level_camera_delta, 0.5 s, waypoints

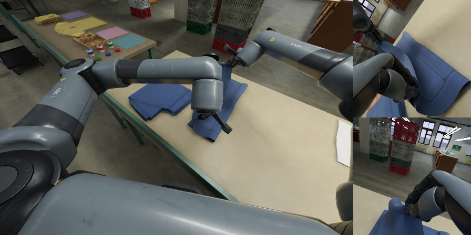R 301 371 641, -17 86 48, 63 -28 73, 0, tips 16 36 124, 24 52 125, 6 52 126, -13 48 121. L 123 399 292, -17 98 14, -68 -1 -73, 0, tips 15 -39 124, 24 -49 124, 6 -52 125, -13 -48 121. Base. Head 10 55. Camera 1303, 0 82 57, 100 0 0

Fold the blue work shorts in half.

R501500500500500500500t506539480i499479490m500486492r499501500 L501501499500500500500t507462480i498520490m500514493r500499500 B500500500 E498500
